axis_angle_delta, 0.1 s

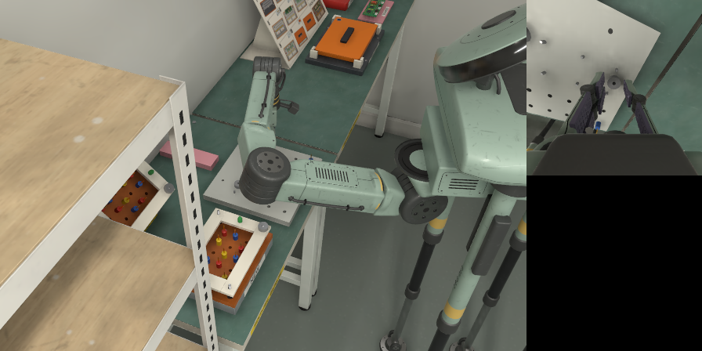R 589 -292 39, 0 0 -100, 4 -100 0, 31. Base. Camera 501 899 1094, 6 -71 -71, -100 -8 0

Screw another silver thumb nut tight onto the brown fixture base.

position: -0.2 0.0 -0.5
base: 0.0 0.0 0.0
